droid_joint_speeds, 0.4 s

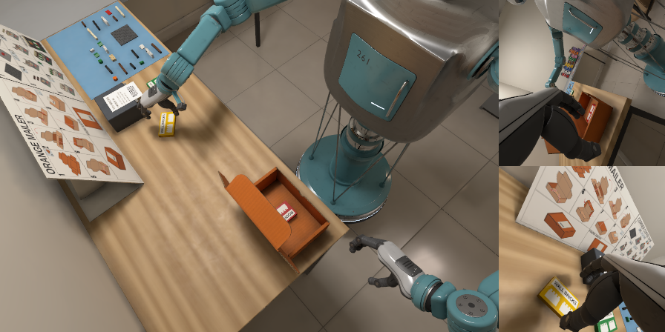R joints 60 45 -55 78 28 -79 63, 601 -412 73, -7 -9 -99, 80 -60 -1, 77, tips 15 1 124, 21 93 126, 4 92 126. L joints 57 63 -49 82 125 -78 -106, 485 314 153, 29 -31 -91, 30 93 -22, 60, tips 15 -9 124, 21 -84 126, 4 -85 125. Torso joints 304. Base. Camera 728 265 892, -24 -38 -89, -77 63 -6

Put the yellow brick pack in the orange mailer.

[-0.15, -0.11, -0.03, -0.23, -0.13, 0.27, 0.05, 0.33, 0.000, 0.008, 0.000, 0.000, -0.006, 0.000, 0.000, -0.014, 0.000, 0.00, 0.00, 0.00, 0.00, 0.00, 0.00, 0.00, 0.37, 0.000, 0.000, 0.000, 0.000, 0.000, 0.000, 0.000, 0.000, 0.000, 0.000, 0.000, 0.000, 0.000]
